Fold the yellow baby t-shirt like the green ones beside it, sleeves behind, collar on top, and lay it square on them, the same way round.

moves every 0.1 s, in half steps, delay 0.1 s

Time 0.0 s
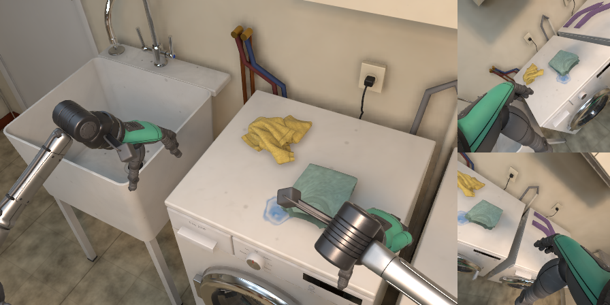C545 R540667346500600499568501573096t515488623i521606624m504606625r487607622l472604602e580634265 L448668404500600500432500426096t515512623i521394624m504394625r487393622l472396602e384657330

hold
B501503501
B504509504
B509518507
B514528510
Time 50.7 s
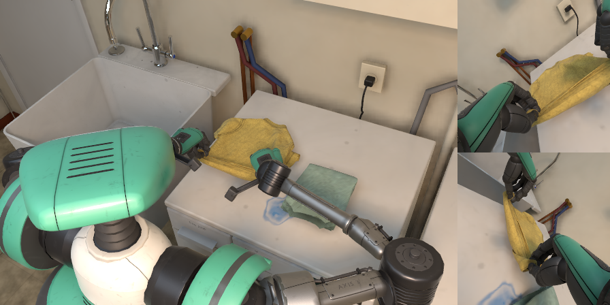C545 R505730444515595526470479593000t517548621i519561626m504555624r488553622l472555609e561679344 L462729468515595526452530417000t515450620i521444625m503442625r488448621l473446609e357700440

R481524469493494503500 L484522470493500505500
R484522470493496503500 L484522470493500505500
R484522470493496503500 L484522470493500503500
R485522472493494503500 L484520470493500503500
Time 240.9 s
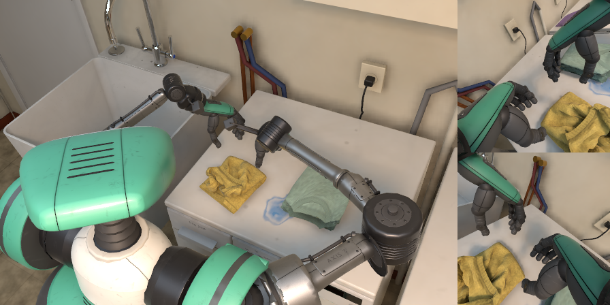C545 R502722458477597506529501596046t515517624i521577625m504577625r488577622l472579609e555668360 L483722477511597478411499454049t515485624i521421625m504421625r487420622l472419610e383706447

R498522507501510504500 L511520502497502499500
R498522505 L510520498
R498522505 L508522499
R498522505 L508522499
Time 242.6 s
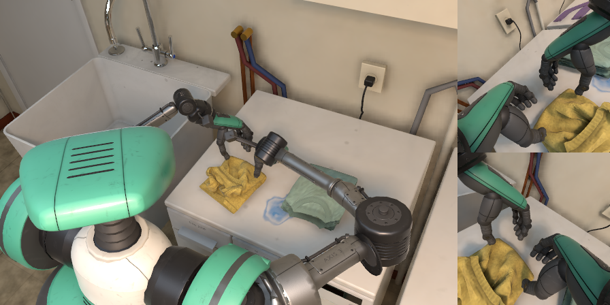C545 R501736460475597507533501594046t515517624i521577625m504577625r488577622l472579609e553675363 L486735477511597476411499455049t515485624i521421625m504421625r487420622l472419610e385711444

R500512500 L500512500
R500512500 L500512500
R498514501 L499512498
R498514501 L501512497
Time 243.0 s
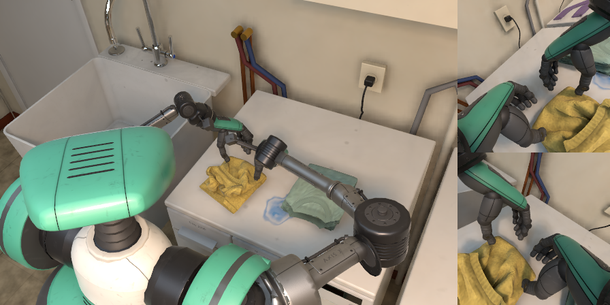C545 R501738460475597507533501594046t515517624i521577625m504577625r488577622l472579609e553676364 L486738477511597476411499455049t515485624i521421625m504421625r487420622l472419610e385712444

R498514501 L500512500
R500512500 L500512500500498500500
R500512500 L500512500
R498512501e498498505 L500512500
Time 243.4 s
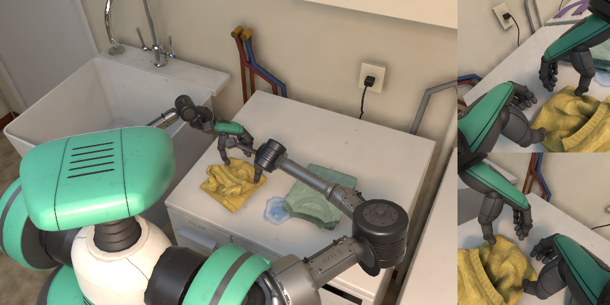C545 R501741461475597507533501594046t515517624i521577625m504577625r488577622l472579609e553677364 L486740477511597476411499455049t515485624i521421625m504421625r487420622l472419610e385712443

R498508501498500501500
hold
hold
Rt500500501
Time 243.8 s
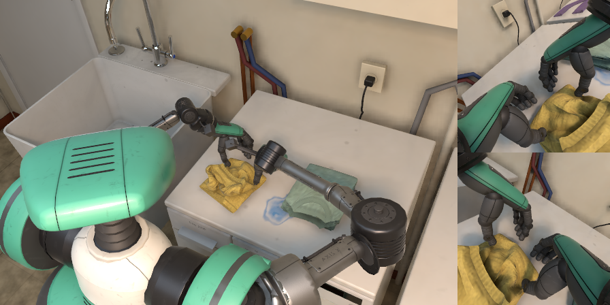C545 R501743461475597506533502594046t515516624i521577625m504577625r488577622l472579609e552677365 L486742477511597477411499454050t515486624i521421625m504421625r487420622l472419610e385713443

L500500500
R500502500 L500504500
R500504500 L501506497
R498504501 L501506497
R498504501t499500500
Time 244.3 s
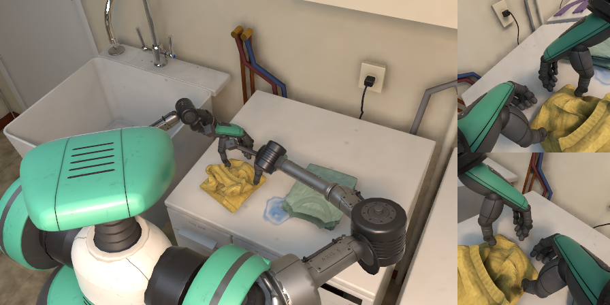C545 R501743461475597506533502594045t515517625i521577625m504577625r488577622l472579609e552677365 L486742476511597477411499454050t515486624i521421625m504421625r487420622l472419610e385713443

L500504500
R500504500 L500504500
hold
R500506500t499500499 L500506500t499500501
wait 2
Rt499499500
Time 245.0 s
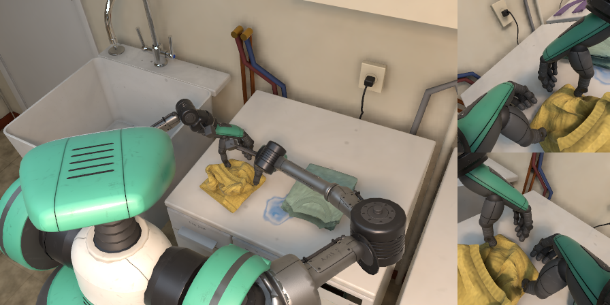C545 R501743461475597506533503594045t515517624i521577625m504577625r488577622l472579609e552677365 L486743476511597477411499454050t515486625i521421625m504421625r487420622l472419610e385713443

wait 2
Lt499500499
hold
Rt500501500r500497500l500496500 L499506498t500498499i499501500r500505500l501504500
R499504496t500508500i500496500m500498500r500495500l500495500 L497504497t501489499i499505500m500503500r500507500l501506500
R498504494t500501500i500498500r500498500l500499500 L495504498t500495500i500505500m500505500r500504500l500502500
R498504494t500502500m500499500r500497500l500497500 L495504498t500496500i500502500m500501500r500504500l500503499
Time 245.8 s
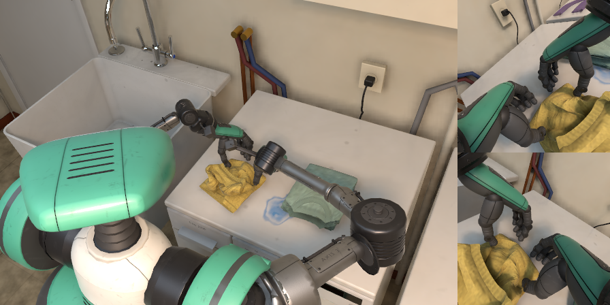C545 R500743460475597506533503594041t515519624i521575625m504576625r488574622l472576609e552677365 L486743476511597477411499454043t515481624i521424625m504422625r487425622l473423610e384713443

R499504496t500510498i500495499m500497499r500497500l500497500 L495502498t500488498i500506499m500504499r500504500l500504499
R498504494t499500500i500498500m500498500r500498500l500498500 L495504498t499498500i500503500m500504500r500503500l500503500
R498502494t499502501i500496500m500496500r500496500l500496500 L495504498t499498501i500504500r500503500l500503500
R498502494t499500502i500497501m500496501 L495502498t499501502i500502501m500504501
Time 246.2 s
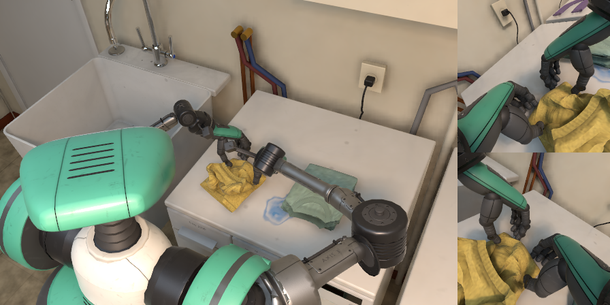C545 R500743459475597506533502594034t516524623i521572625m504574625r488571622l472573609e553677364 L485743475511597477411499454032t516475623i521429625m504427625r487429622l473426609e383714442

R498502494t499501501m500496500r500495500l500495500 L495504498t499499501i500504500m500504500r500505500l500505500
R500504494t499502500i500496500m500495500 L494504496t499498500i500504500m500505500
R498504494t499503500i500494500m500495500r500496500l500495500 L494506496t499497500i500506500m500505500r500505500l500505500
R498504494i500494500m500495500r500497500 L494506496m500505500
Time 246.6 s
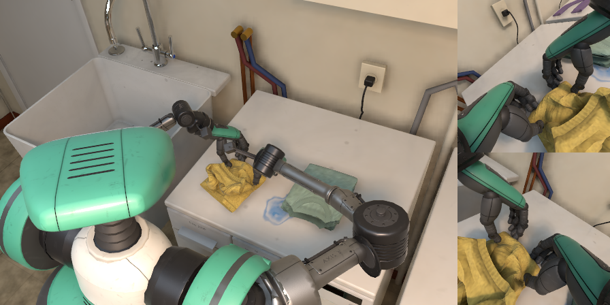C545 R500743458475597506533502594025t516528624i521568626m504568625r488566622l472568609e553677364 L484743475511597477411499454024t516471624i521433625m504432625r487433622l472431609e382714442

R498502494t499502501i500494500m500495500r500495500l500495500 L493504498t499498501i500505500m500505500r500505500l500505500
R498504494t499502501m500495500 L493504498t499499501i500504500m500505500
R498504494t499502500i500494499m500495500r500495500l501496500 L494504496t499498501i500506500m500505500r500505500l500505500
R497504493t499504500m500495500 L494504496t499499500i500503500m500502500r500504500l500504500
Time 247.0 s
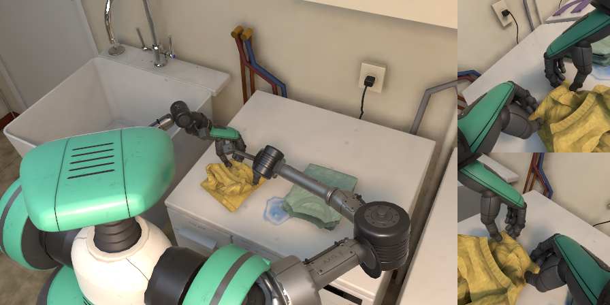C545 R499743457475597507533502594014t516532624i521562626m504562625r488560622l472562609e553677363 L483743474511597477411499454013t516466624i521439626m504439626r487439622l472437609e380714442

Rt499504500i500494500m500495500r500495500l500494500 L495506498t500487496i500509497m500504498r500506500l500506500
Ri500495500m500495500r500495500 Lt502475490i499515494m501508497r500506500l500506500
R501504497t499504500i500494500m500494500r500495500l500494500 L498504501t503470485i499518492m501510496
Rt499504500i500492499m500494499r500495500l500494500 Lt503474487
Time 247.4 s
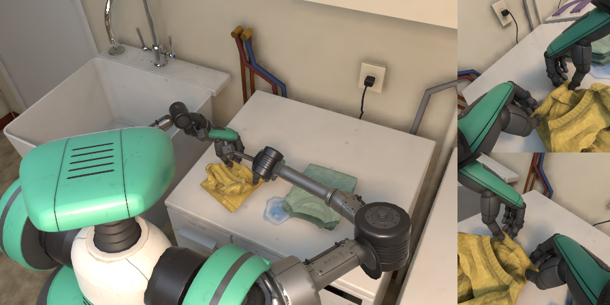C545 R499743456475597507533502594008t516535624i521558626m504557626r488555622l472557609e554677363 L482743474511597477411499454002t516459622i521442625m504442625r487445622l472444609e380714441

Rt499505500i500492499m500493499r500495500l500494500 Li499517493
Rt499501500m501493499r500495500l500494500 L498504501
R499504498500500500500i499496499m501492499r500495500 Lt503474487i498518493m500509497r500501500l500501500
Rt499512496i499491497m501495497
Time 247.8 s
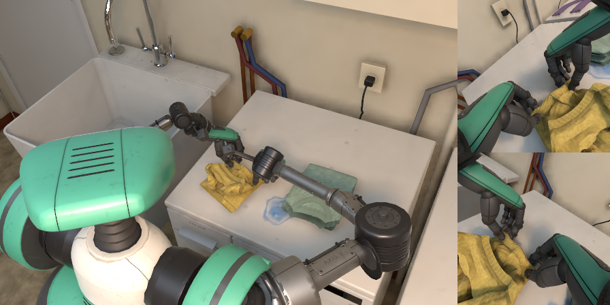C545 R499743456475597507533502594005t516534626i522555627m504553627r488548622l472549610e554677362 L482743474511597477411499454001t516458622i521442625m505442625r487447622l472445609e380714441

R501504497t501526491i498485494m500493495 L500504500i499519492m500509496r500502500l500502500
Rt503537484i498479491m501491494 Lt503474487i501520492m500509496
R502504499t503538482i498477490m501489494
L498506501
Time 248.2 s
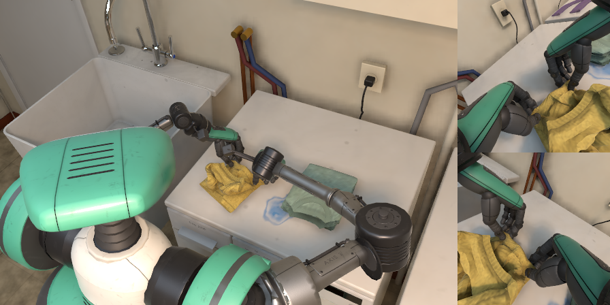C545 R499743456475596507533502594002t516537625i520555627m504554626r487547622l472548610e554677362 L482743474511597477411499454000t516457622i520442626m504443625r487449622l472447609e380714441

Li499521492m501510496r500501500
L498504501
Lt503473486l500501500
Rt504537482m500487494 Li500521491r500501500
Ri499476489 Lt503472486
Rt504537481
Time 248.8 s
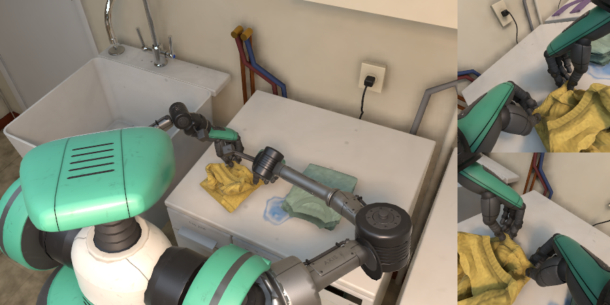C545 R499743456475596507533502594002t516538625i520555627m502554627r487547622l472548610e554677362 L482743474511597477411500454000t517458623i521442626m504444625r487450622l472448609e380714441

Ri499475489 Lm500510495
Ll501501500
Li498522491
Ri498475489 Lr500501500
R502502499t504538481 L500502500t502472485
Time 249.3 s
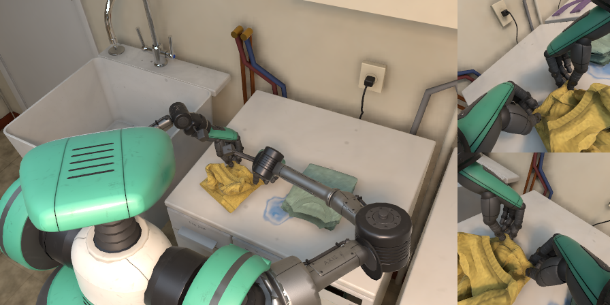C545 R499743456475596507533502594002t516538625i520555627m501553627r487547622l472548610e554677362 L482743474511597477411499454000t518457623i525443626m503445625r487450622l473449609e380714441

R502496499 L500496500t501472485i493520491m502509496l500501500
R500490500m503487493 L500490500t501472485
R500486500 L500486500
R500484500 L500484500
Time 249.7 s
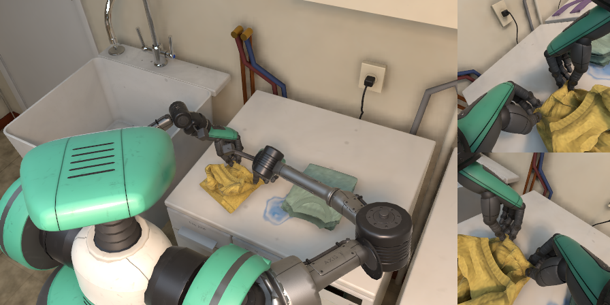C545 R499741456475597507533502594001t516537625i522554627m501553627r487547622l472548610e554676362 L482742474511597477411499454000t518457623i528444626m505446625r487451622l473450609e380713442

R502484499m504487494 L500482500
R502482499 L500480500
R499482498502498499500 L497480499
R497482499502496499500 L497480497502498499500
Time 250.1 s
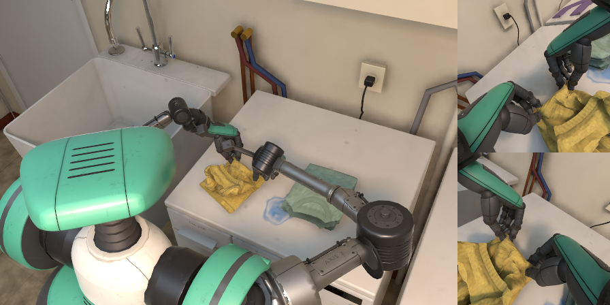C545 R499738456475597507533502594001t516537625i522554627m502553627r487547622l472548610e554675362 L482738474511597477411499454000t518456623i528444626m505446625r487451622l473450609e380713442

R497480497 L497480497502496499500
R499478496502498499500 L496480495502496499500
R498478494502496499500 L497480493
R498478494502496499500 L497478493502498499500
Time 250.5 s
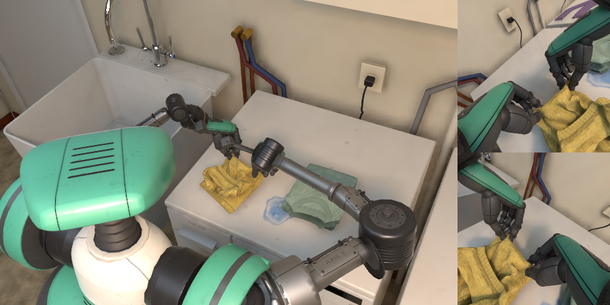C545 R499734456475597508531501595001t516537625i522554627m502553627r487547622l472548610e555673361 L482734473512597478412500452000t518456623i528444626m505446625r487451622l473450609e379712443

R498478494 L495478493502498499500
R496478495501498497500 L493478492502498499500
R495476493501496497500 L493476492502498499500
R498482494 L495480493
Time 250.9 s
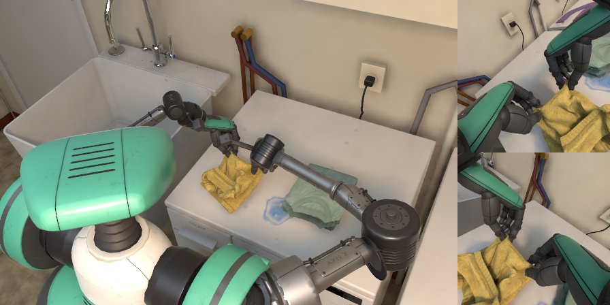C545 R498729455476597508529499596001t516537625i522554627m502553627r487547622l472548610e555671359 L481729471513597480413502451000t518456623i528444626m505446625r487451622l473450609e377710443

R499490496 L499490496499498498500
hold
hold
hold
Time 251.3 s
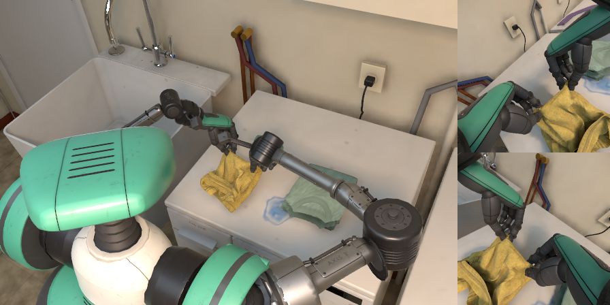C545 R498727454476597508528499596001t516537625i522554627m502553627r487547622l472548610e556670359 L480727471514597480414502450000t518456623i528444626m505446625r487451622l473450609e377710443

R500500500
hold
hold
hold
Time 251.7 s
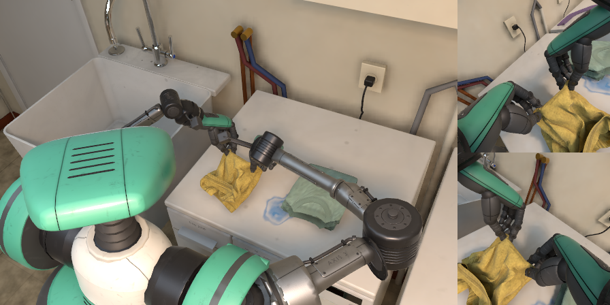C545 R498727454476597508528499596001t516537625i522554627m502553627r487547622l472548610e556670359 L480727471514597480414502450000t518456623i528444626m505446625r487451622l473450609e377710443

hold
R499490496 L498490494
R495480493500498500500 L495480491500498500500
R495474493500496500500 L492474490500496500500
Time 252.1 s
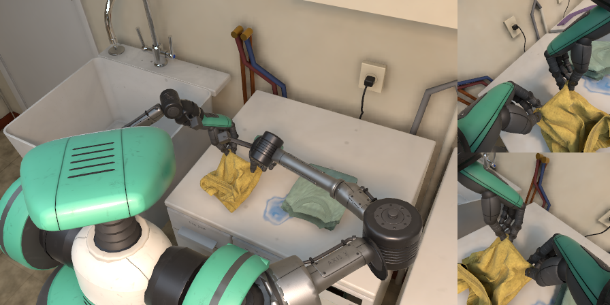C545 R498726454476597508528499596001t516537625i522554627m502553627r487547622l472548610e556670359 L480726470514597480414502450000t518456623i528444626m505446625r487451622l473450609e377710443

R495476493 L492474490
R497476493500498500500 L495474491500498500500
R497476493500496500500 L495476491500496500500
R497476493 L495478491
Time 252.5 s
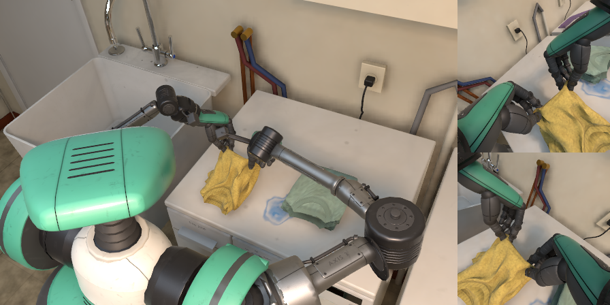C545 R497721452476597508525499597001t516537625i522554627m502553627r487547622l472548610e556668357 L479721468515597480415502448000t518456623i528444626m505446625r487451622l473450609e376708444

R497476493500498500500 L496478489500498500500
R497478493500498500500 L496476489500498500500
R497478493500496500500 L495476491501496502500
R497478493500496500500 L496476491
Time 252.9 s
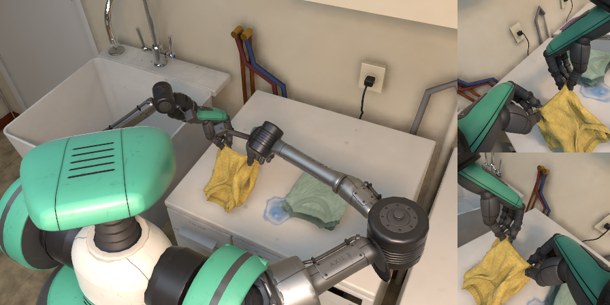C545 R496716451476597507523499597001t516537625i522554627m502553627r487547622l472548610e557666356 L478716466515597481416503446000t518456623i528444626m505446625r487451622l473450609e376707445

R498478494500496500500 L496478491500498500500
R498478494 L497478493499498498500
R498478494500498500500 L497478493500496500500
R498478494500498500500 L496478491
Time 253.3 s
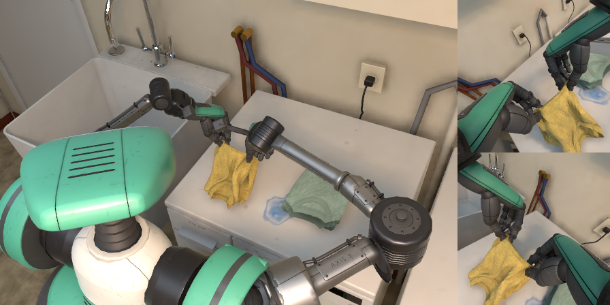C545 R496712450476597507521499598001t516537625i522554627m502553627r487547622l472548610e557665355 L477712465516597481417503444000t518456623i528444626m505446625r487451622l473450609e376706445

R499478492500496500500 L498478490500498500500
R499478492e503486490 L498480490
R500478494500498500500e503486490 L498480490500498500500
R500480494500498500500e502492493 L497478493500496500500
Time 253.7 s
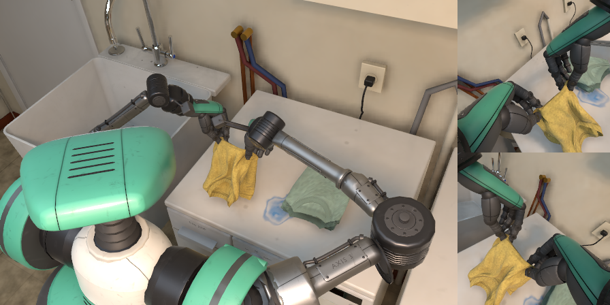C545 R496708448476597506519498598001t516537625i522554627m502553627r487547622l472548610e557662354 L477707463516597482418503443000t518456623i528444626m505446625r487451622l473450609e377704446

R500478494500496500500e502492493 L497478493
R499480492 L498480490498498501500
R500480494500498500500 L500480489498498501500
R502480493500498500500 L501480491500498500500
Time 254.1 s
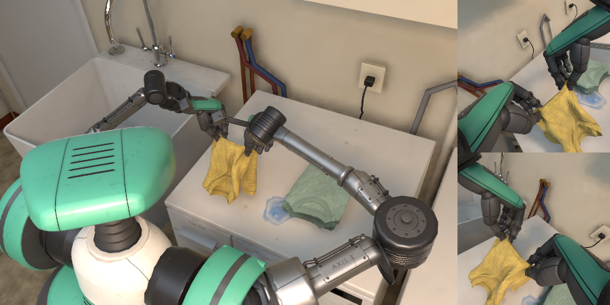C545 R496703447476597506517498598001t516537625i522554627m502553627r487547622l472548610e557661353 L476703461516597482420502441000t518456623i528444626m505446625r487451622l473450609e378703447

R502480493500496500500 L499482492500498500500
R500480494 L499480492500496500500
R500482494500498500500 L499480492
R500488496 L500488496
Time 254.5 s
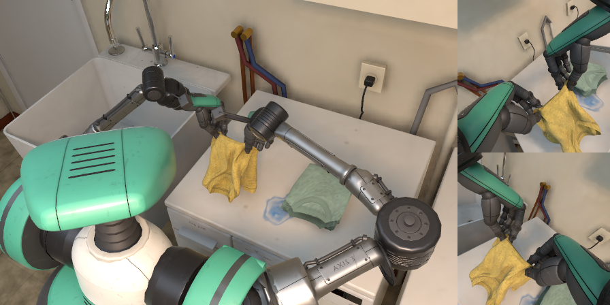C545 R496699446476597506515498599001t516537625i522554627m502553627r487547622l472548610e558659351 L476699459517597482421502439000t518456623i528444626m505446625r487451622l473450609e379701449

hold
hold
hold
hold
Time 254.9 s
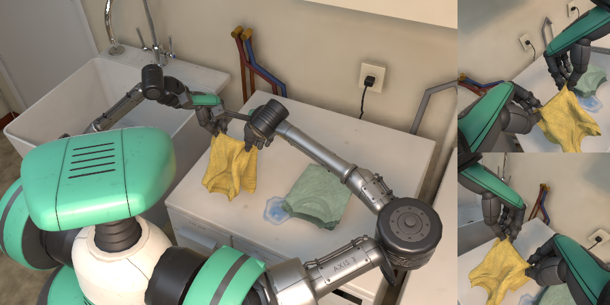C545 R496698445476597505515498599001t516537625i522554627m502553627r487547622l472548610e558659351 L477698459517597482421502439000t518456623i528444626m505446625r487451622l473450609e380701449

hold
hold
hold
hold
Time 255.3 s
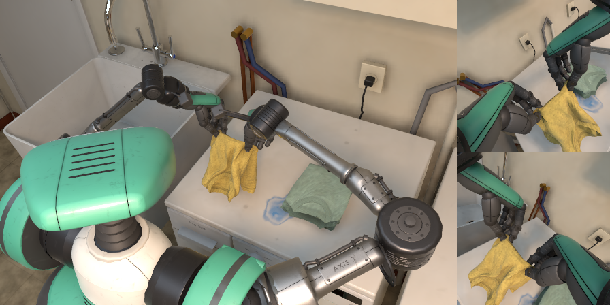C545 R496698445476597505515498599001t516537625i522554627m502553627r487547622l472548610e558659351 L477698459517597482421502439000t518456623i528444626m505446625r487451622l473450609e380701449

hold
hold
hold
hold
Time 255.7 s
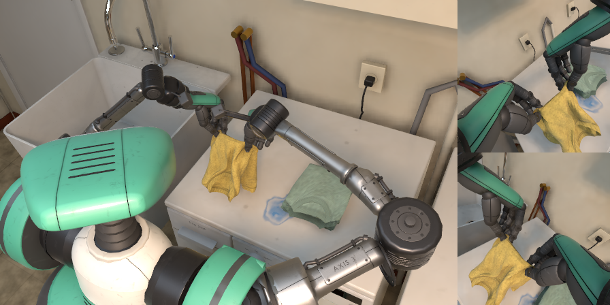C545 R496698445476597505515498599001t516537625i522554627m502553627r487547622l472548610e558659351 L477698459517597482421502439000t518456623i528444626m505446625r487451622l473450609e380701449

hold
hold
hold
hold
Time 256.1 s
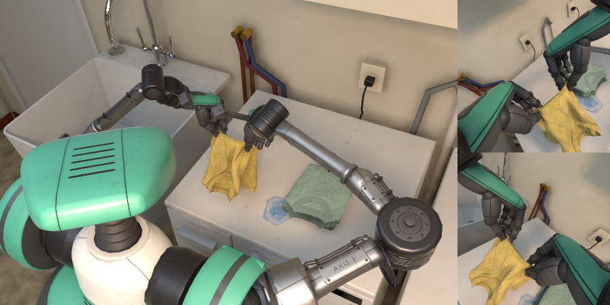C545 R496698445476597505515498599001t516537625i522554627m502553627r487547622l472548610e558659351 L477698459517597482421502439000t518456623i528444626m505446625r487451622l473450609e380701449

hold
hold
hold
hold
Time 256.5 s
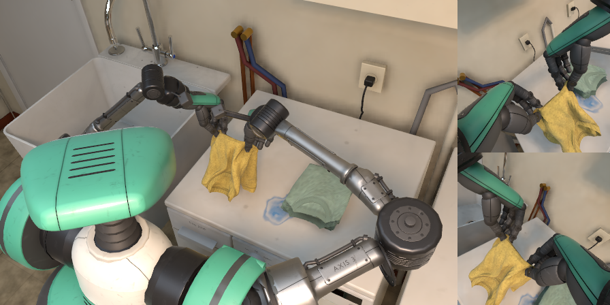C545 R496698445476597505515498599001t516537625i522554627m502553627r487547622l472548610e558659351 L477698459517597482421502439000t518456623i528444626m505446625r487451622l473450609e380701449

R501498497 L501498497
R508496493 L506496493
R513492489 L512492487
R518490485 L517490483
R519488482 L518490485
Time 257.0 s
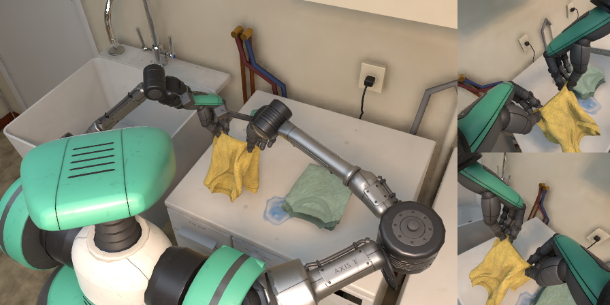C545 R498697444476597505515498599001t516537625i522554627m502553627r487547622l472548610e558659349 L478696457517597482421502439000t518456623i528444626m505446625r487451622l473450609e382701449

R519490484498498501500 L518490485
R519492484 L519490484
R521492483 L521492483499500498500
R521494481 L521494483
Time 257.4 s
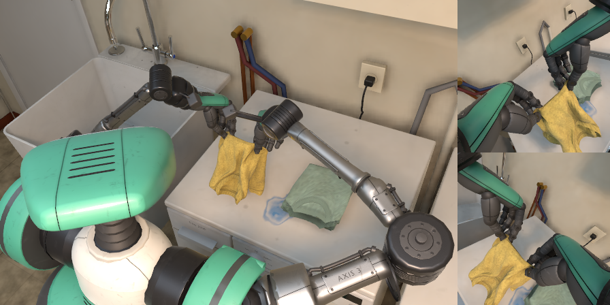C545 R502695440475597504514499599001t516537625i522554627m502553627r487547622l472548610e560660344 L483695454517597482421502439000t518456623i528444626m505446625r487451622l473450609e386700450

R522494481 L521494481
R522496481 L522496481
R524496480 L526498479
R528498478 L528498478
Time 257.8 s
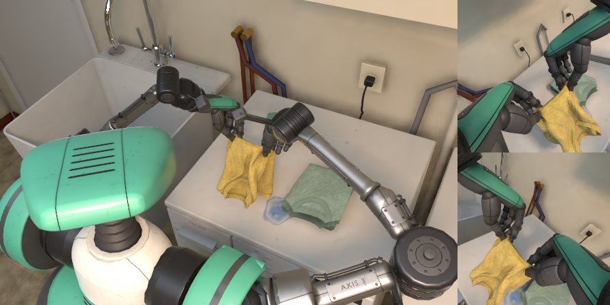C545 R507694436475597504514499599001t517537625i522554627m502553627r487547622l472548610e561661339 L488694450517597482421503439000t518456623i528444626m505446625r487451622l473450609e391699451

R532498477 L530498478
R534498476 L531498475
R535498475 L535496474
R537498473e501502459 L537496473
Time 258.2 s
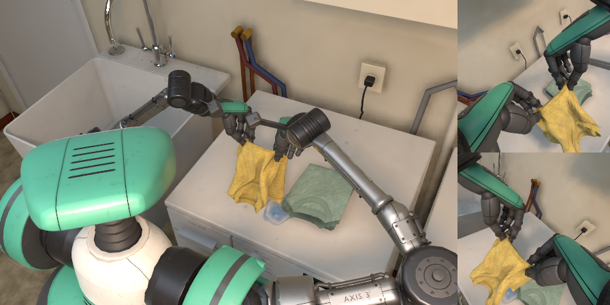C545 R514694431475597504514499599001t517537625i522554627m502553627r488547622l472548610e562662331 L494694445517597482421503439000t518456623i528444626m505446625r487451622l473450609e398699451

R538498472 L537498473
R539498474 L537498475
R537500475 L537500475
R535500475 L535498475
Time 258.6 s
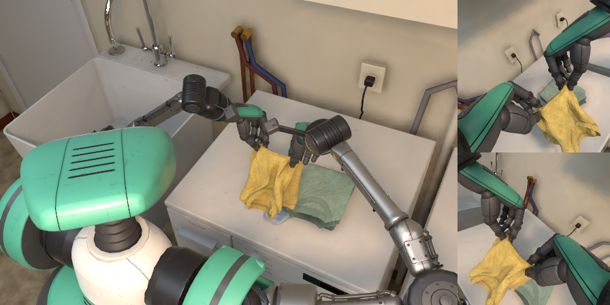C545 R523694425475597504514499599001t517537625i522554627m502553627r488547622l472548610e562664321 L504693439517597482421503439000t518456623i528444626m505446625r487451622l473450609e409697450

R534498478 L534498476
R532498479 L531498479
R527498481 L527500481
R523500482 L524498484
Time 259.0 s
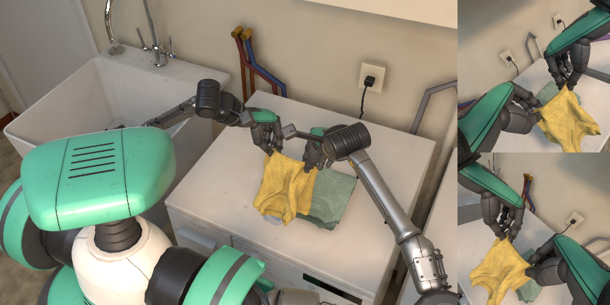C545 R529694421475597504514499599001t517537625i522554627m502553627r487547622l472548610e562666316 L510693435517597482421503439000t518456623i528444626m505446625r487451622l473450609e414696449

R522500485 L520498486
R521500488 L518500486
R519500488 L518502486
R517500489 L517502489e512490497
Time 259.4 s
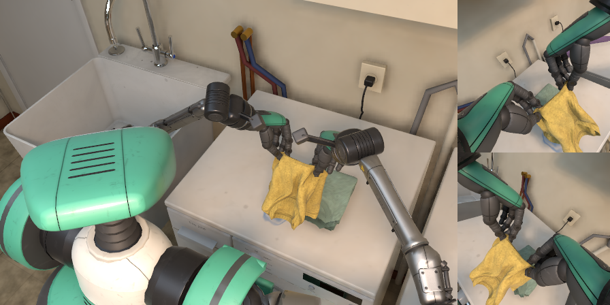C545 R534694418475597504514499599001t517537625i522554627m502553627r487547622l472548610e561667311 L514693432517597482421503439000t518456623i528444626m505446625r487451622l473450609e419695448

R517500489 L515500490e509486501
R515502490 L515500490e507484502
R513504490 L513502490e507484502
R513502490 L512502491e505484502
